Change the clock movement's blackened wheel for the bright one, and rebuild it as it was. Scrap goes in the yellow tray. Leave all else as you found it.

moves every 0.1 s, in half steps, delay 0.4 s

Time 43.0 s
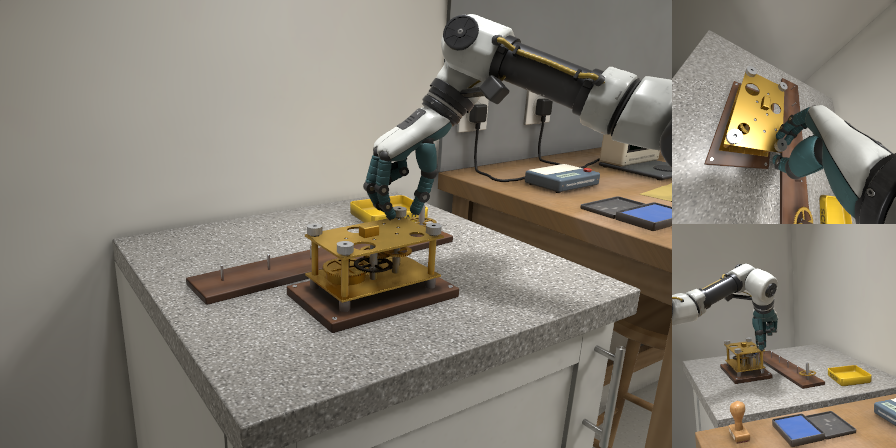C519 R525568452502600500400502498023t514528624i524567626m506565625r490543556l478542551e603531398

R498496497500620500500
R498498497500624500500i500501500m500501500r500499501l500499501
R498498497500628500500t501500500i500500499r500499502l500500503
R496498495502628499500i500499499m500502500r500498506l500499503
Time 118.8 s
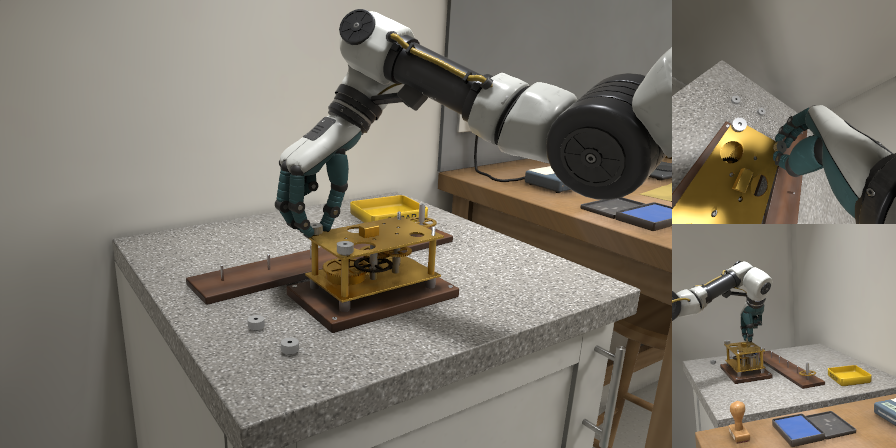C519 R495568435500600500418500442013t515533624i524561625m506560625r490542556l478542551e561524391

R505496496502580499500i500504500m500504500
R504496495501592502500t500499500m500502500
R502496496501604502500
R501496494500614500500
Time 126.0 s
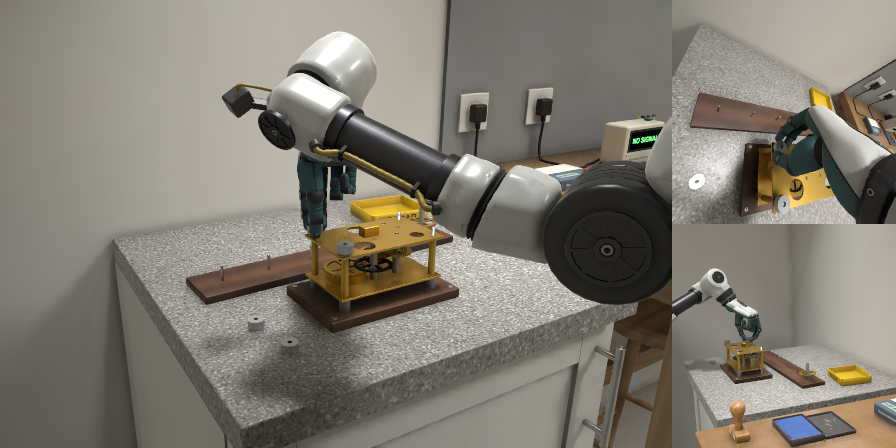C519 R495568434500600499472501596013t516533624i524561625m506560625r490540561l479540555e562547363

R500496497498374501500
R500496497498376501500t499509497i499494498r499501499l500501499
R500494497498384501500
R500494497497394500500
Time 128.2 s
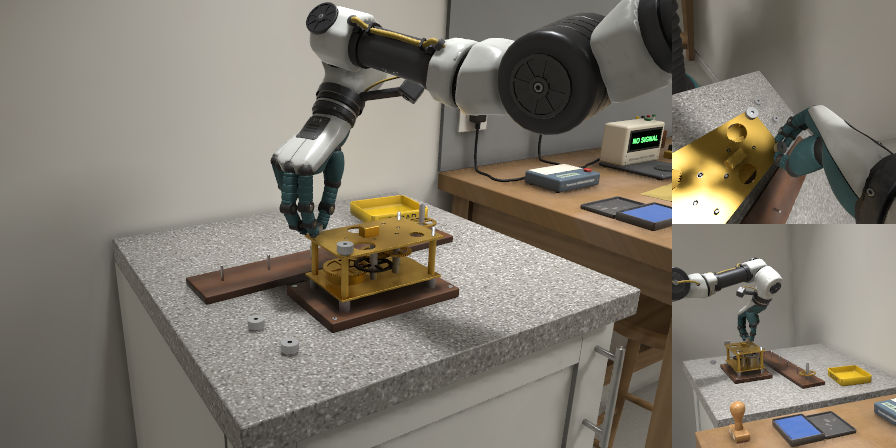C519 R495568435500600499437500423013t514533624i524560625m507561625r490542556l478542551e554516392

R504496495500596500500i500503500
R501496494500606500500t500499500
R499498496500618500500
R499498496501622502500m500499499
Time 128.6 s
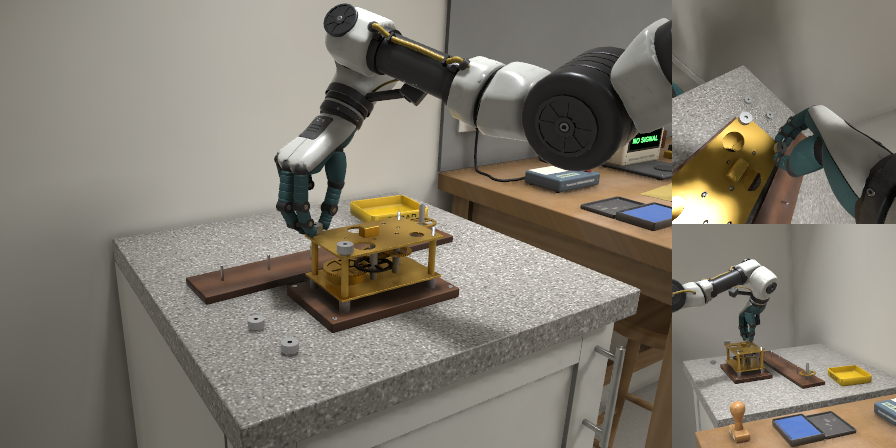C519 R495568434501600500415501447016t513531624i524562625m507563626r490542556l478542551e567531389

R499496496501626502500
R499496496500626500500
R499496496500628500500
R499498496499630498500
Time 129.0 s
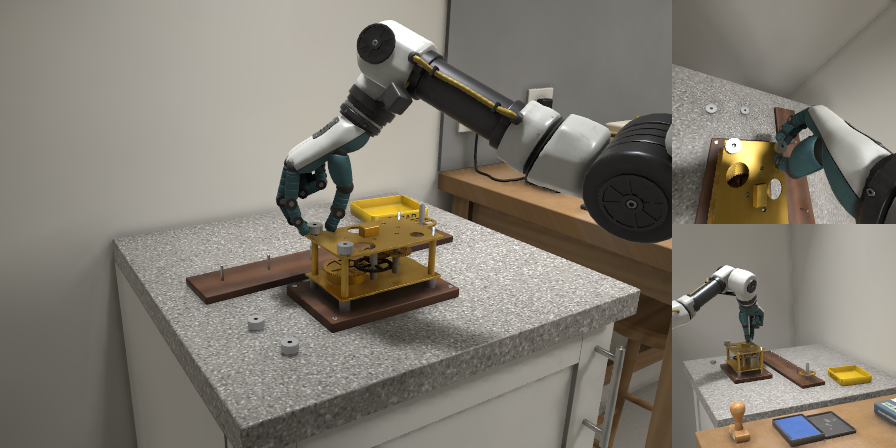C519 R495568434500600500401501516020t513530624i524564625m507565626r490542556l478542551e575544379

R499498496500630497500
R499498496500628497500
R499496496500626497500
R498496497500624497500
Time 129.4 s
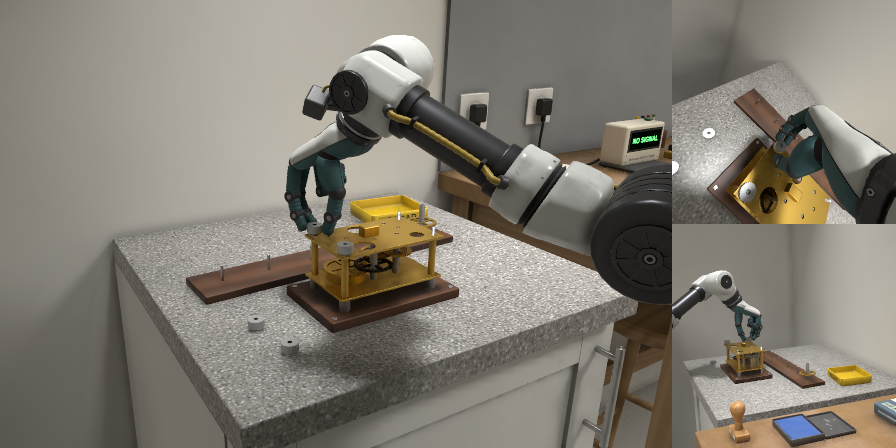C519 R495568434499600499445500583020t513530624i524564625m507564625r490542556l478542551e564547364

R499494498500616497500t502504501i500495500m499496501r500498510l501497509
R500496497500596497500m499496500
R502494496500572500500t501504500i500494500m500495500
R502496496500522500500t501500500i499499500m500494500
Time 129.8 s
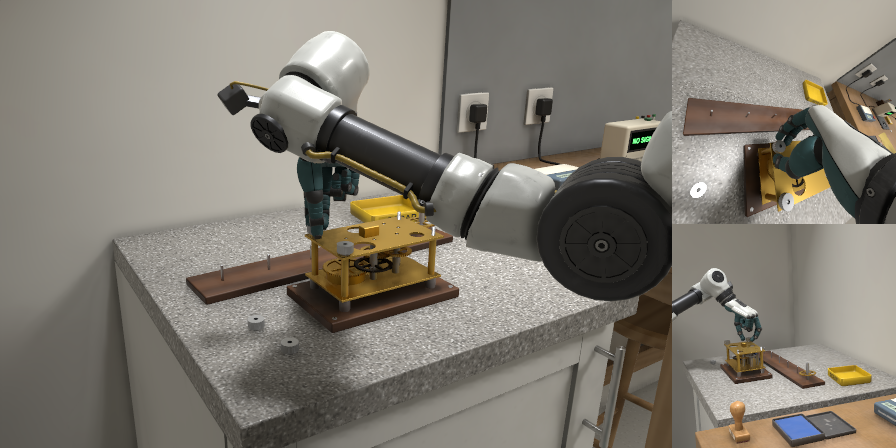C519 R495568434499600500525501597020t513530624i524564625m507564625r490542556l478542551e548538361

R502496496500472500500t501503499i499498499m500499500
R502496496500424500500t501508498i499496498m500498498r500500499l500500499
R502496496500398500500t501513496i499494498m500498497r500500497l500500497
R503496498500384500500t500514496i499492498m500495498l501500497
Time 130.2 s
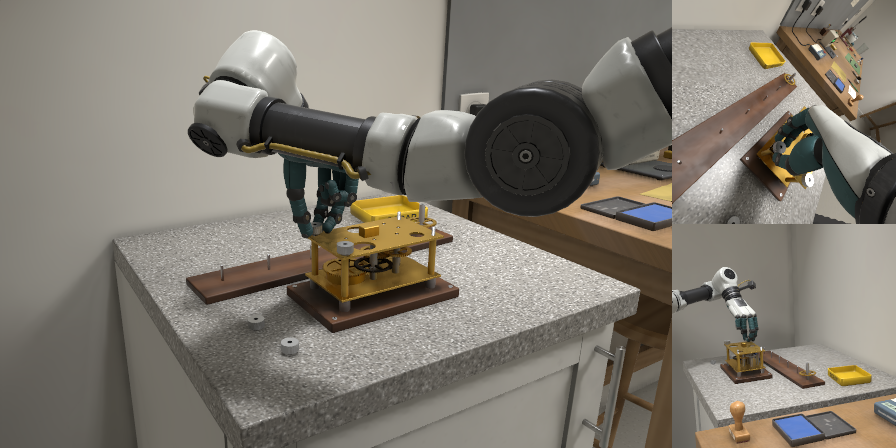C519 R495568434499600500574500568014t514532625i525561626m506560626r490540566l479539560e539526366

R503496498500378500500r500500497
R502496499501374502500i498491497r500500497l501501497
R502496499501372502500t500511497m499495498
R500496497501372502500r500500497l500500498
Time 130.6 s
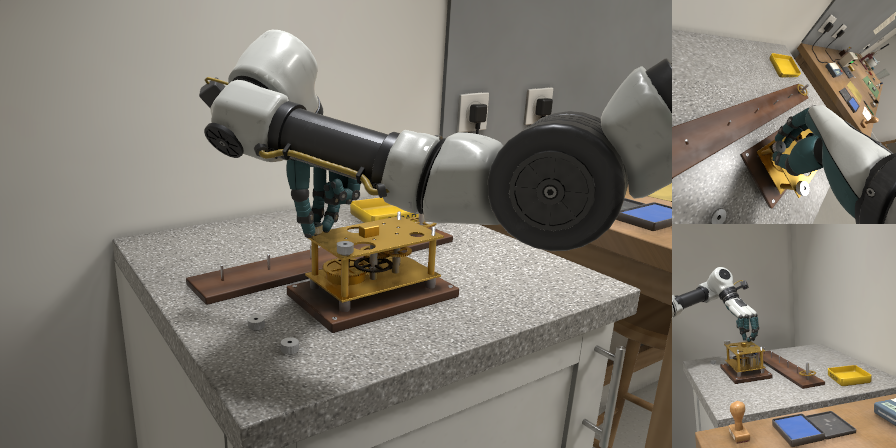C519 R495568434500600500533501595013t516533624i524561626m506560625r490540564l479539558e550540361

R500496497500372500500r500501497l500500498
R500496497500372500500
R502496496498372501500
R502496496498374501500r500501498l500501498
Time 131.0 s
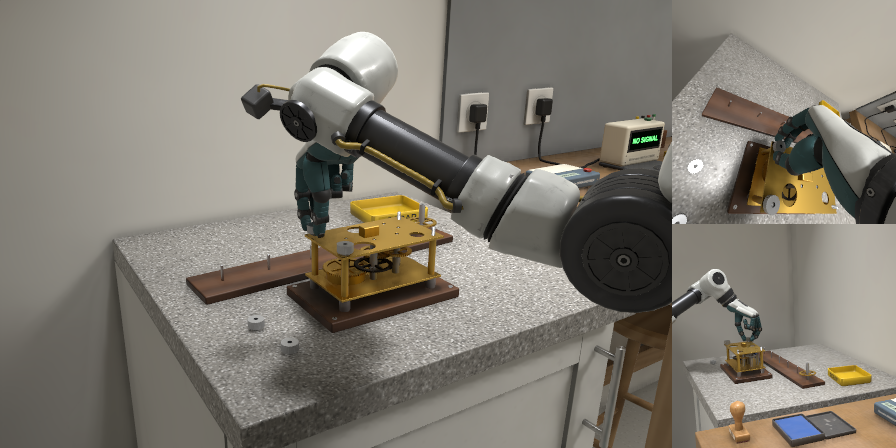C519 R495568434500600500453500588012t515534624i524561626m506560625r490540561l479540555e566548366

R502496496497376500500
R502496496497384500500
R502496496496394501500r499501499l500501499
R502496496497404500500
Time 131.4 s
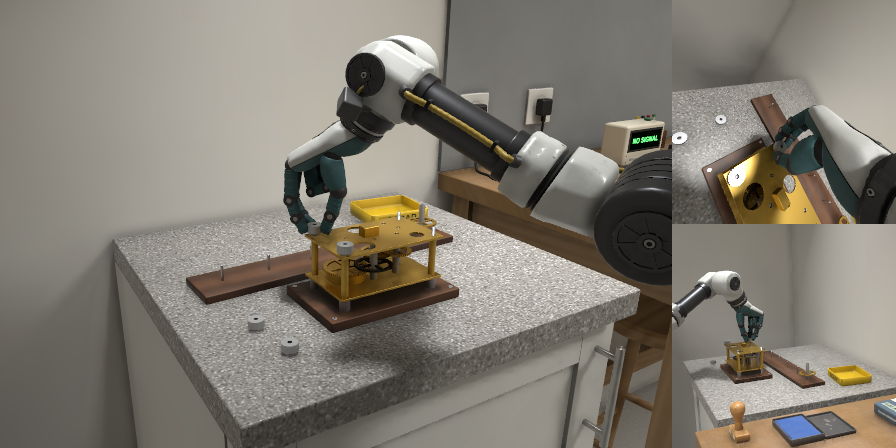C519 R495568434501600501403500525012t514534624i524561626m505560625r490541558l479540553e575542381

R502496496498416501500
R501494494498434501500t501508498i499494499m500496498
R504494495500480500500t500503499i500498499m500499499
R504496495500528500500t500499500i500501500m500501500
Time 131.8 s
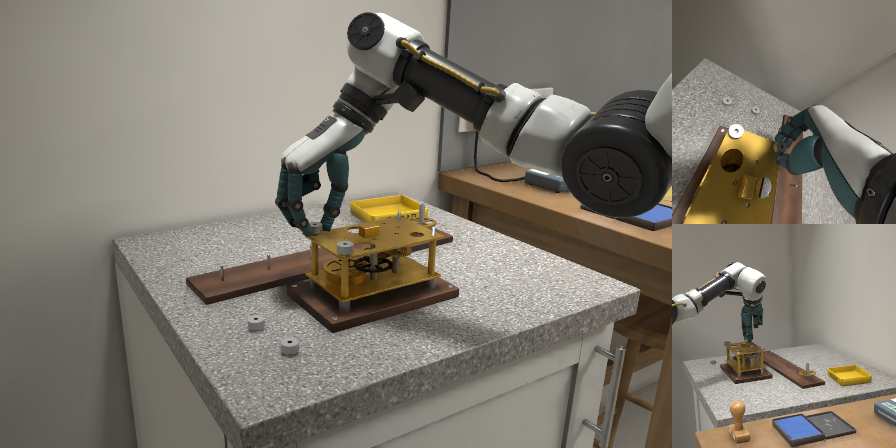C519 R495568435500600500412500453012t514534624i524561626m505560625r490542556l478541551e565528390

R504496495502566499500t500498500i500504500m500504501
R504496495500586500500t501496500i500505500m500505500
R504496495500598500500i500504500
R502496496500608500500
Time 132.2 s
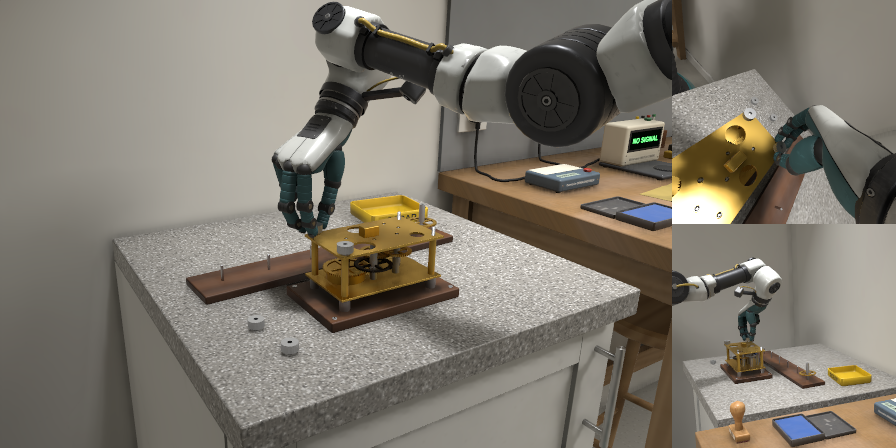C519 R495568435500600500430500429013t513533625i524561626m505560625r489543556l478541551e559523392

R499496496501616502500
R496496495501622502500
R499496496501626502500r500499502l501499502
R499496496500628500500t501500500i500499500r501497504l500499503
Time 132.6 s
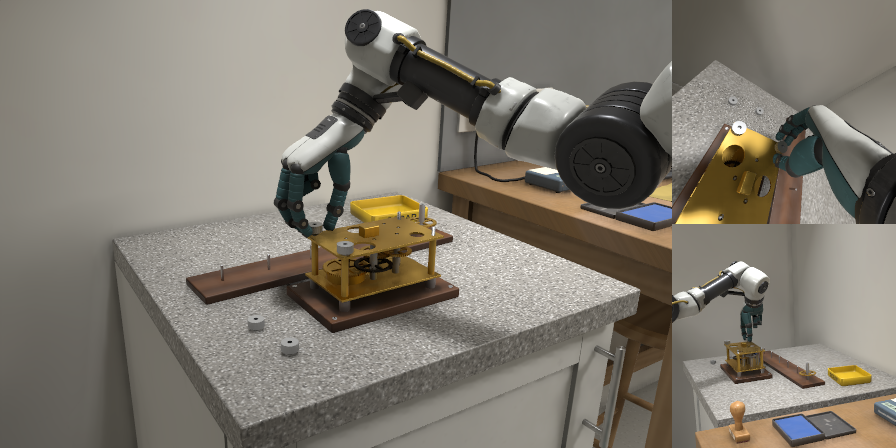C519 R496568434501600500403501477022t514529625i524566626m505566625r489543556l478541551e573538386

R499496496500628500500m501500500r500498506l501498506
R499498496502628499500r500499504
R498496497500626497500r500500503l500500502
R498496497500628497500r500500502l500500502
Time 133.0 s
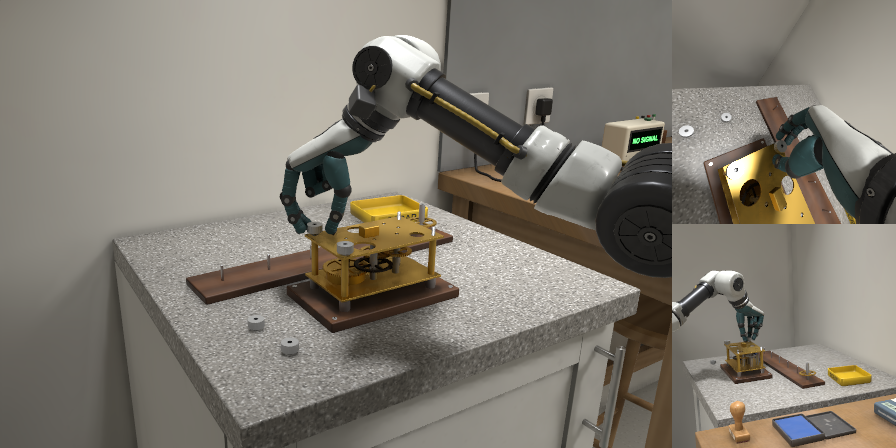C519 R495568434500600499416500554023t514528625i524566626m505566625r490542557l478541552e571547371

R499496498500628497500r500500502
R500496497500622497500r500500502
R500494497500616497500t500506500i499494500m500495500r500500502l501500502
R499494496500598497500r500500502
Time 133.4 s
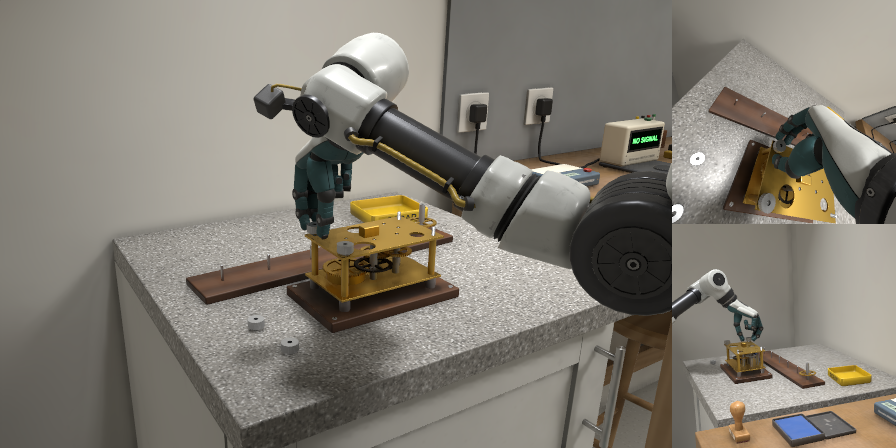C519 R495568434499600499483501599022t515528625i524565626m506566625r490540563l478539556e556544361

R500494497502576499500t500506500i500494500m500495500
R502494496500546500500t501501499i500499499m500495500
R502496496500520500500t501503499i500497499m500499500
R502496496t502508498i499495499m500498499r500500499l500500499
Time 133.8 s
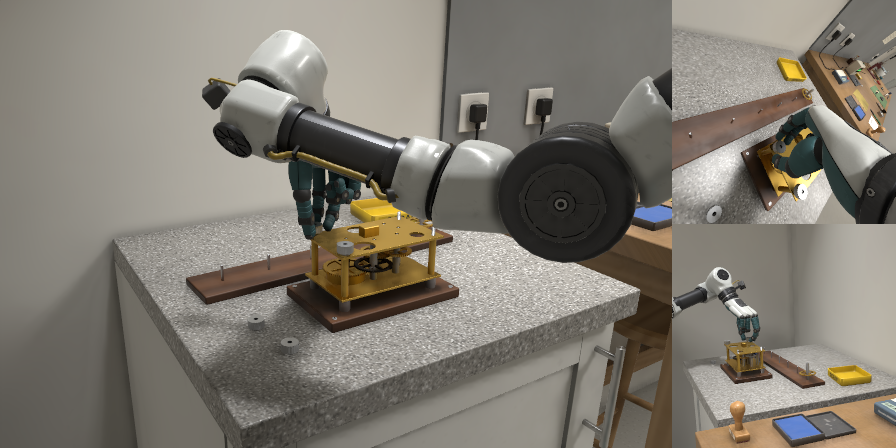C519 R495568434499600500558501582017t515531625i524562626m506563625r490540565l479539559e542530364

Rt502512497i499493498m500497498r500500497l500500497
Rt502511497
R500496497500488500500m500498499r500500497l501500497
R503496498500464500500i498493498r500500497l501501497
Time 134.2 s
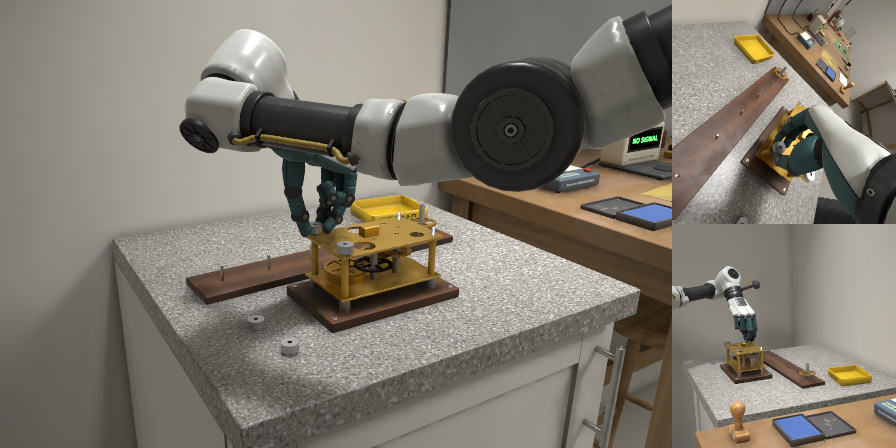C519 R495568434500600500578500563014t514532625i524561626m506560626r490540566l479539560e538523367

R503496498500436500500
R503496498501410502500t501509498r500500497l500500498
R503496498501390502500t501510497r500501497l500500498
R503496498500380500500
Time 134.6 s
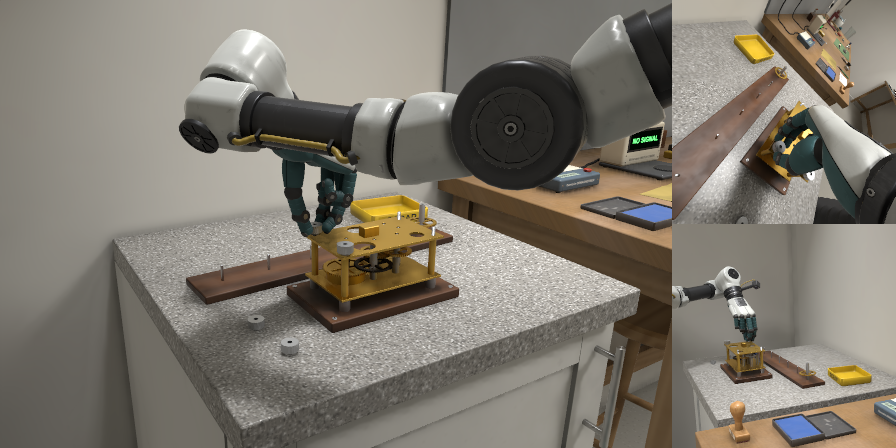C519 R495568434500600500575500567012t514533624i525561626m506559625r490540563l479539556e539526365

R502496499502376499500r500501498l500501498
R500496497500374500500t500511497i498491497m500497499r500501498
R500496497501374502500t500512496i498490497m500496498
R500496497500372500500r500501499l500501499
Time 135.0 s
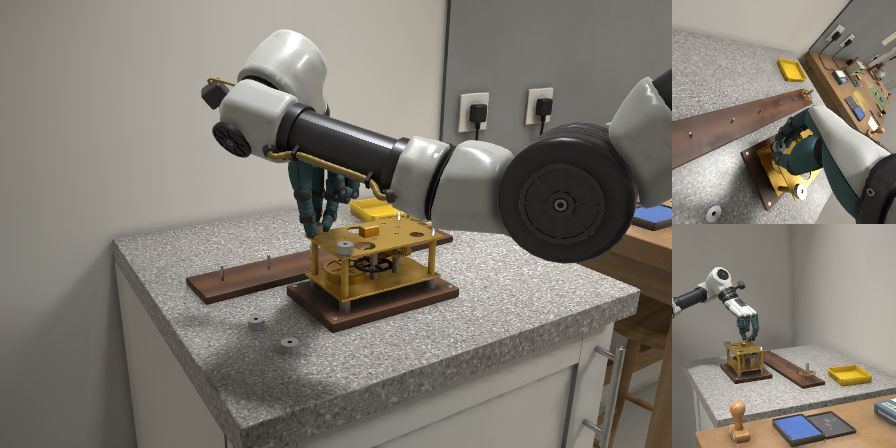C519 R495568434499600500523501597012t515533625i524561626m506559625r490540559l479540553e552541361

R500496497500372500500r499501499
R500496497498370501500t501511497
R501496494498374501500
R501496494497376500500
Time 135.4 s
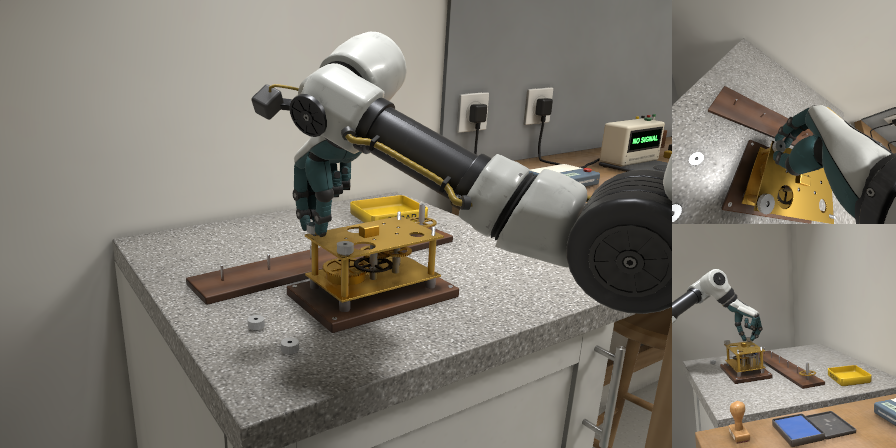C519 R495568434500600500445500583012t514534624i524562626m506559625r490541557l479541552e568548367

R501496494497380500500
R501496494496390501500
R502496496497398500500
R502496496497410500500t504512496r500501499
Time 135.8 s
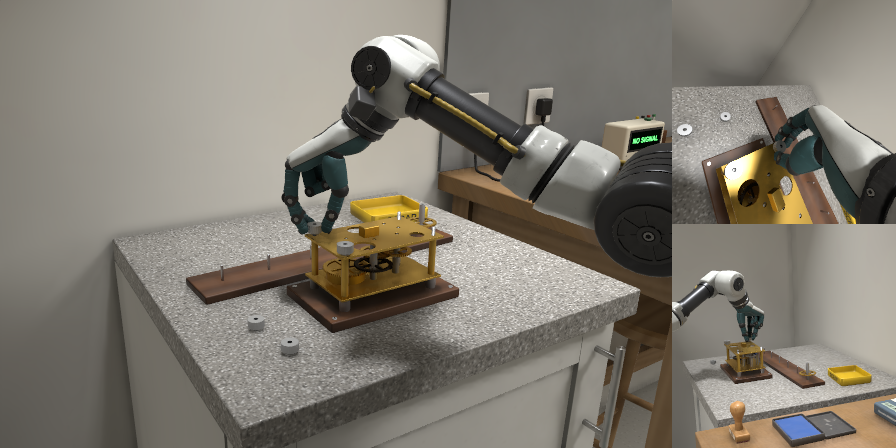C519 R495568435500600501401500515012t513534624i524561626m506560625r490542556l478542551e574541382

R502496496497422500500
R502494493t502506499i499496499m500498500
R504494495500504500500t499500500i500499500m500501500r500499500
R505496494502550499500t499498500i500502500m500503500
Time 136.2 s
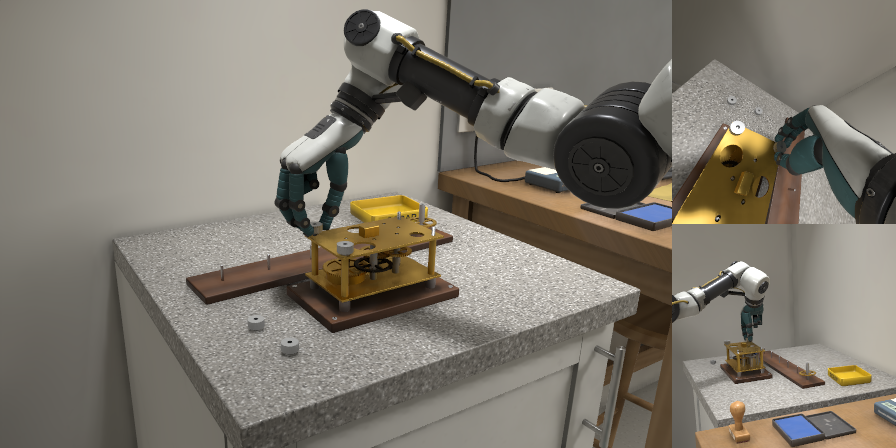C519 R495568435500600501415501447012t513534624i524561626m506560625r490542556l478542551e562526391

R506496495502578499500t500497500i500505500m500505500
R505496494500592500500t501496500i500505500m500504500
R501496494501602502500m500503500
R499496496501612502500t500498500
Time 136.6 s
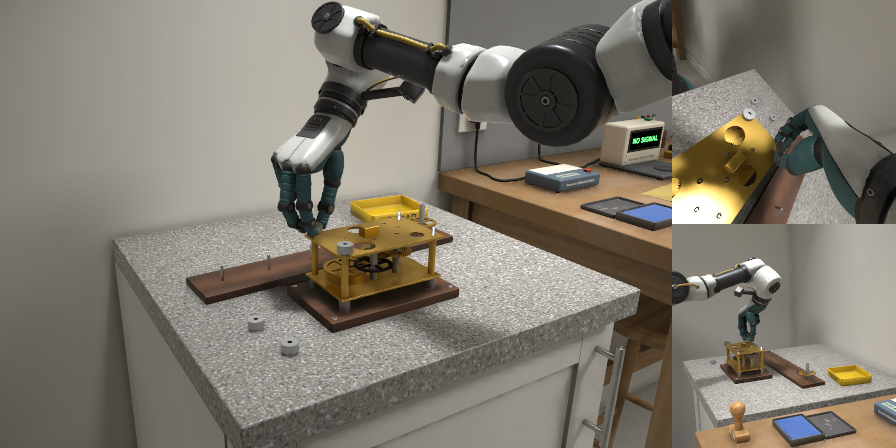C519 R495568435500600500427500432014t512532625i524561626m506561625r490542556l478542551e561524391

R496496495501620502500
R499496496501626502500m500499500r500499502l500499501
R499496496500626500500t501500500i499500499r500499506l500499504
R499496496500628500500t502500500i499499499r500499504l500499503
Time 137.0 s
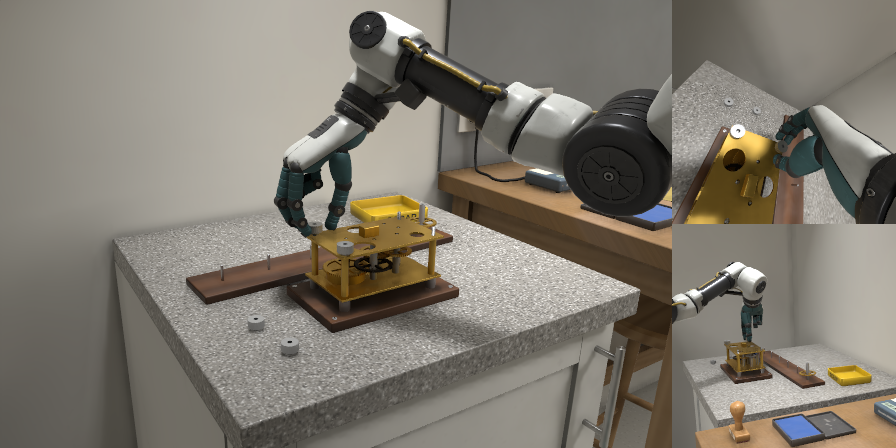C519 R496568434501600500401501485023t513529625i524566626m506566625r490542556l478542551e574539384

R499496496502626499500r500500503l501499505
R499498496502628499500r500500502l500500503
R499496498502628499500l500500503
R499496498500628497500r500500502l500500502
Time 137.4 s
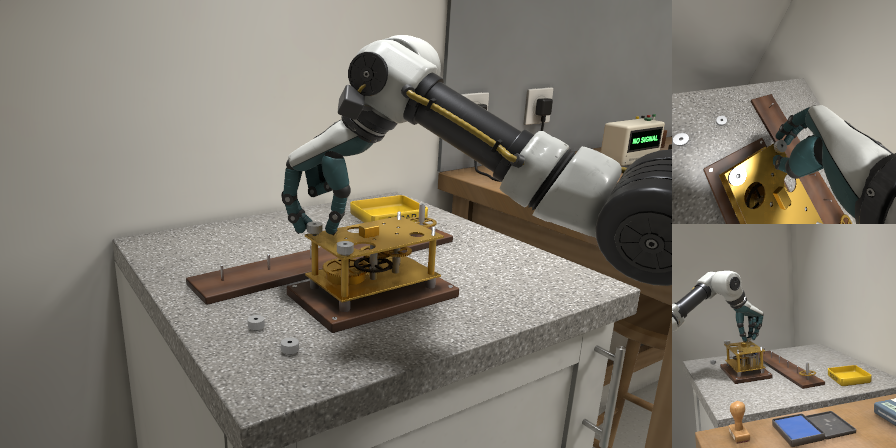C519 R495568434500600499422500563023t513528625i524566626m506565625r490541560l478541553e569547369

R500496497500626497500r500500502
R499494496500620497500r500500502
R499494496500606497500t500506500i500495500m500496500r500500503l501499502
R500494497502586499500l501499501
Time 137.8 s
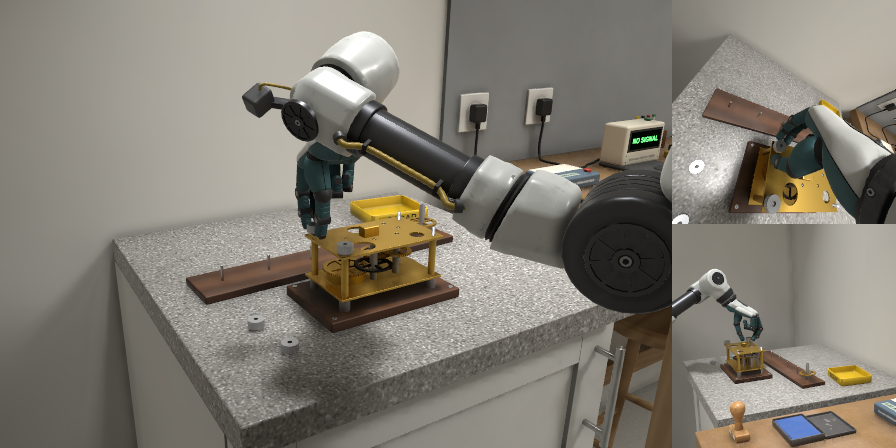C519 R495568434499600499494501600023t515528625i523566625m506565625r490541562l478540557e554543361

Rt500506500i500495500m500495500
R503494498500496500500t500501500i500500499m500495500
R503496498500446500500m500495500
R502496496500410500500t501504499i500497500m500500499
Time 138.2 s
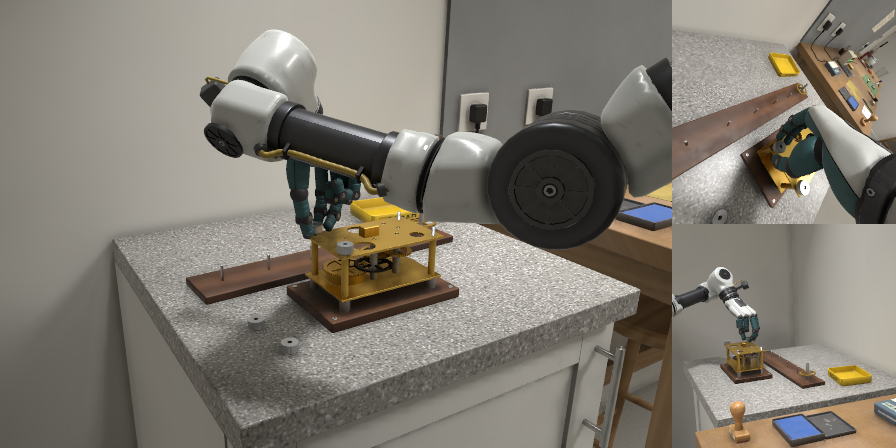C519 R495568434500600500564500577018t515531625i523563626m506563625r490540565l478539559e540528365

R502496496500390500500t501510498i500495500m500499499r500500499l500500499
R500496497500380500500t501513496i499493498m500498498r500500497l501500497
R502496499500374500500i499492498m500496499
R502496499501372502500t501511496i498492497m500496498r500500497
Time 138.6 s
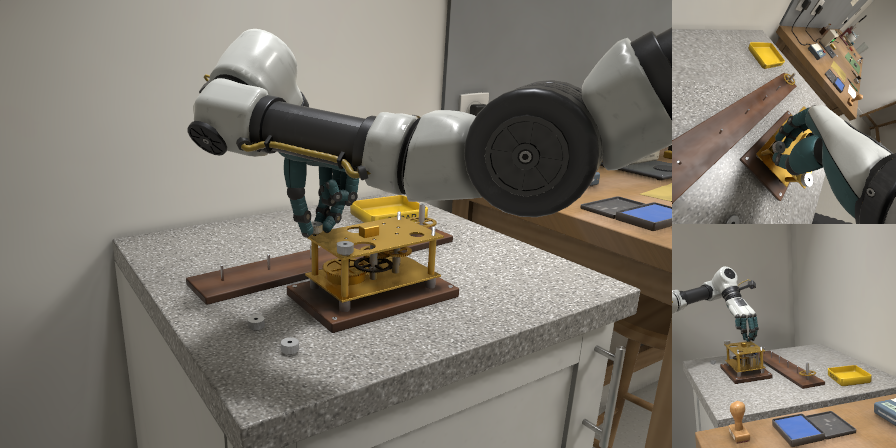C519 R495568434500600500557500582015t515531625i524563625m506559626r490540566l479539559e545534363

R500496497501372502500t501511496i498491497r500500497l501500497
R500496497501374502500
R499496496500372500500t501511497r500500497
R499496496500372500500r500500497l500500498
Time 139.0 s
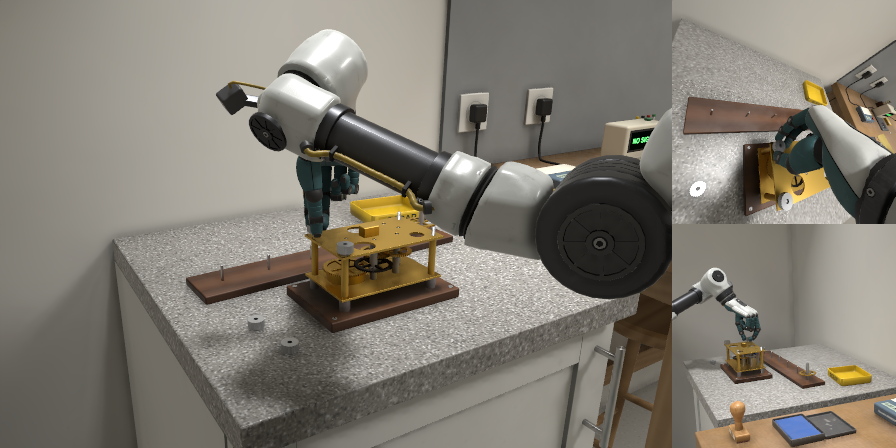C519 R495568434500600499472501596012t514535624i524563626m506559625r490540563l479539557e560546362

R499496496500372500500
R501496494498376501500
R501496494497380500500t503511497r500501498l500501499
R501496494497390500500
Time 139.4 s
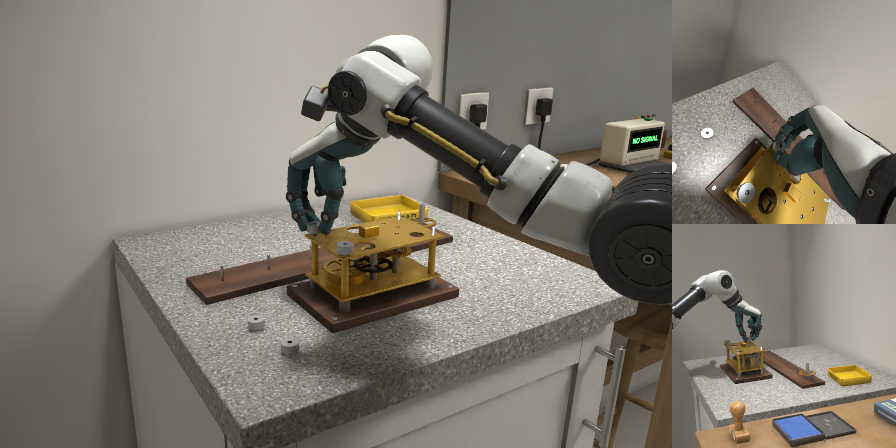C519 R495568435500600500415500553012t514534624i524562626m507559625r490540560l480539554e573546375

R501496494497398500500
R502496493497408500500r499501499l500501499
R502496493499422498500
R504496492499442498500
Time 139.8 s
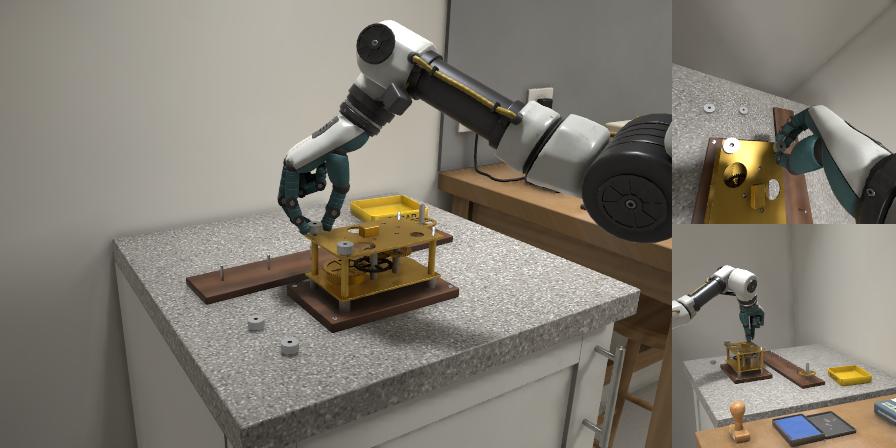C519 R495568435500600501403500477012t513534624i524562625m506559625r490540558l479540552e570534388

R506494491499470498500r500501499l500501499
hold
hold
R505496494500522497500t502509497i499494498m500498499r500501500
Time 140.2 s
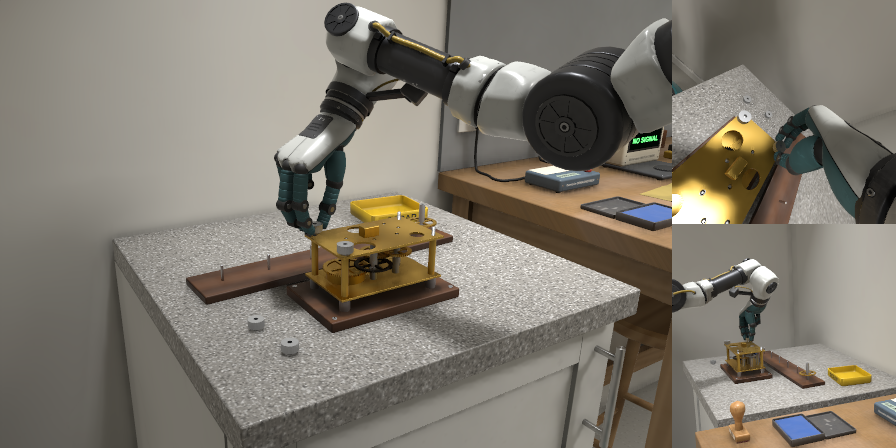C519 R494568435499600500430500428012t514534624i524562625m506559624r490541557l478541551e556519392

R505496494500548497500t501503500i500498500m500499500r499500500
R507496492499574498500t500499500i500501500m500501500r500499500
R507496492499586498500t501497500i500503500m500503500r500499500
R505498494499598498500t501496500i500505500m500504500
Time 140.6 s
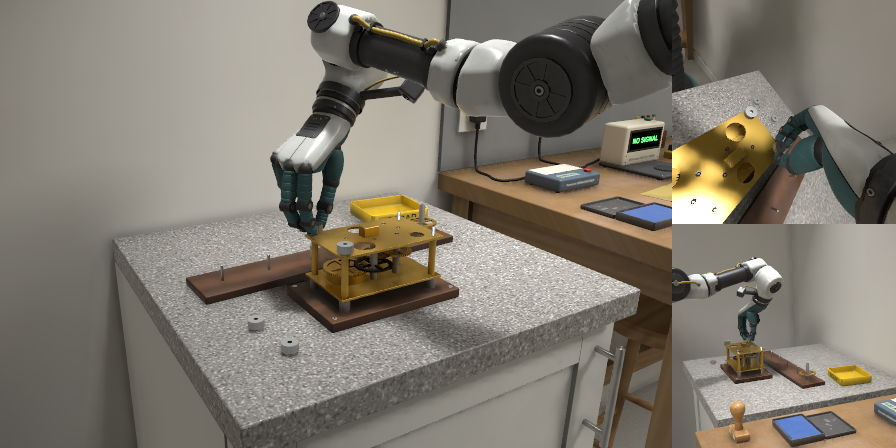C519 R494568435499600500436499423012t513534625i523561625m506559624r490542556l478542551e556518392

R502498496500610500500m500502499
R501498494500618500500t500498500i500501500
R499498496500624500500i500499500
R499498496500626500500
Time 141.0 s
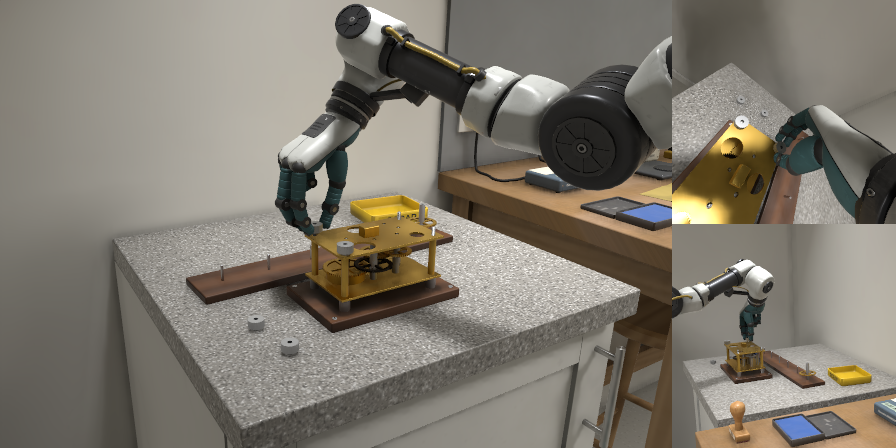C519 R495567434500600500409500460017t513531625i524564625m507563625r490542556l478542551e570534388

R500498497500630500500
R499496496502630499500t501499500r500499502l501498502
R500496497502630499500r500500503l500499503
R499496496502630499500m500500501r500499503l500499503
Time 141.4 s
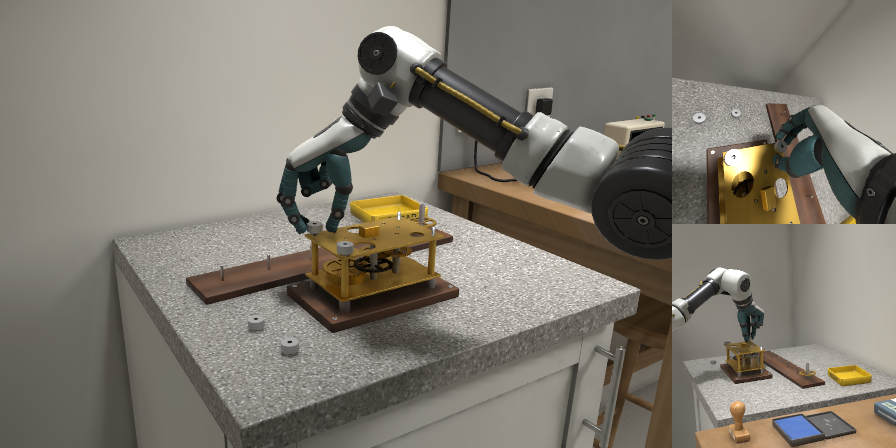C519 R495567434500600499406501534022t513529625i524566626m507565624r490542556l478542551e573546375

R500496497502630499500r500501505l500499505
R499496496500628497500t501500500r500499505
R500496497502624496500l500500503
R500494497502618496500t501506500i500494500m500495500r500499504l501500503
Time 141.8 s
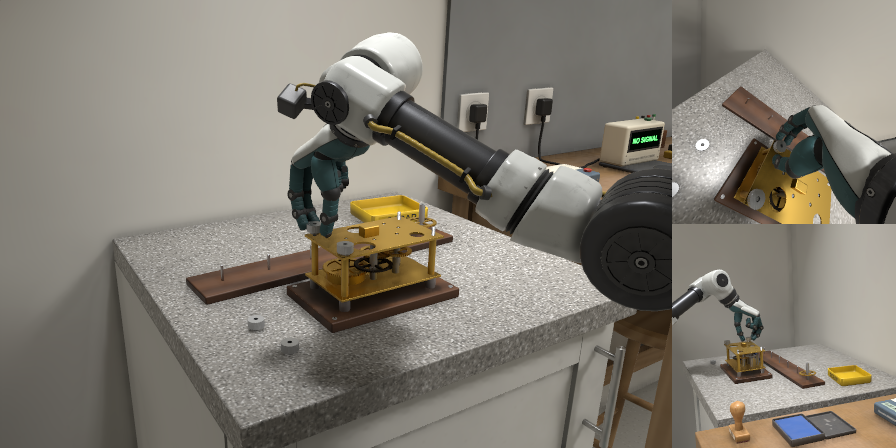C519 R495567434499600499463501593022t514528625i524565626m507565624r490541558l478540553e560546362

R500494497500598497500
R500492497502572499500t500506500i500494500m500495500
R502494496500520500500t500501500i500499500m500494500
R502494496500470500500t501505498i499496499m500498499
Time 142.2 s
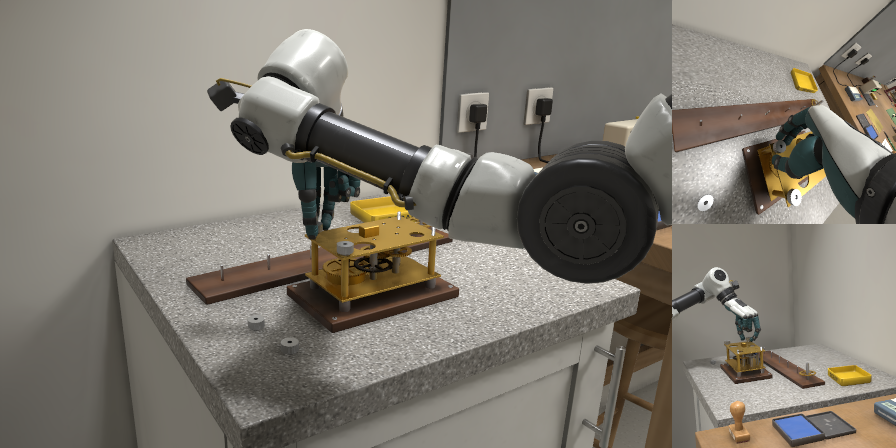C519 R495568434499600500542501591022t515528625i524565626m507565625r490540564l478539557e545534363

R504496495500426500500t502510497i499494498m499497498r500501498l500500498
R502496496500400500500r500500497
R502496496500384500500r500500497l501500497
R503496498500376500500t500509497i498492497m500497498r500500497
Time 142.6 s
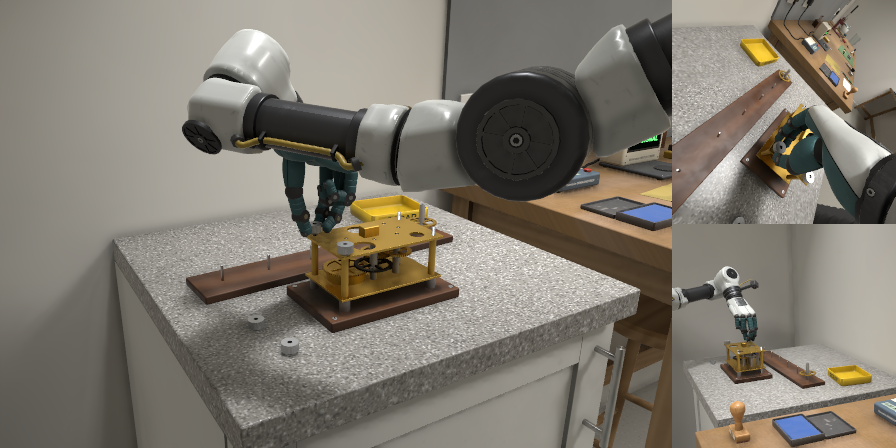C519 R495568434500600500571500570015t514531625i524561626m507559626r490540566l479539559e541528365

R502496499501374502500t500510497r500500497l501501498
R502496499501372502500t499510497i498490497m500496498r500500497l500500498
R500494497501372502500r500500497l500500498
R500494497501372502500i498491497l500500498
